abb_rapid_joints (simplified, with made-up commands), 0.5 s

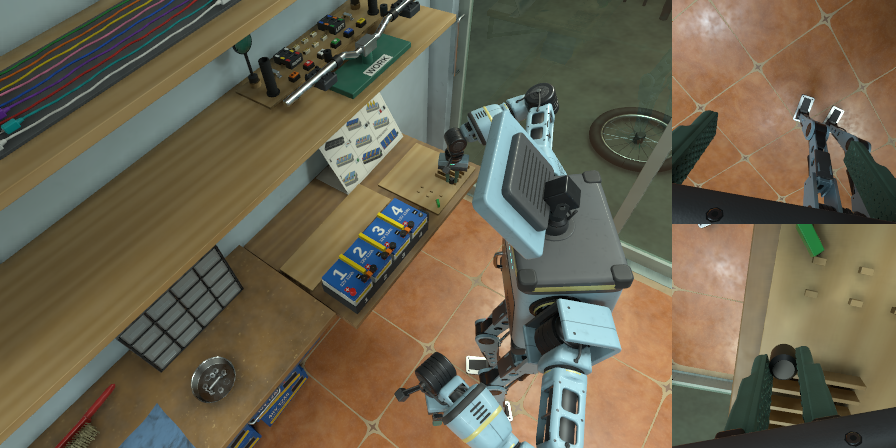R joints 65 111 -80 124 88 -67 114, 210 -528 82, 0 1 -100, 99 -16 0, 21. L joints 115 81 -94 126 100 -99 -125, 312 381 230, 0 0 -100, 15 -99 0, 104. Torso joints 518. Base. Camera 357 728 1474, 17 -59 -79, -98 -10 -14
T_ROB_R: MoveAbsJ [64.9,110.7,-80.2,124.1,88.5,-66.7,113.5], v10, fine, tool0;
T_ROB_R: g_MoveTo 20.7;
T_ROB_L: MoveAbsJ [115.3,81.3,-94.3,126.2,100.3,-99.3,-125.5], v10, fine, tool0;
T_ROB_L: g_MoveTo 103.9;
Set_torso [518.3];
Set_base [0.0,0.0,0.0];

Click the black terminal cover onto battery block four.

T_ROB_R: MoveAbsJ [67.2,101.3,-67.3,130.1,90.6,-81.0,116.4], v200, fine, tool0;
T_ROB_R: g_MoveTo 0.0;
Set_base [0.1,0.0,0.0];
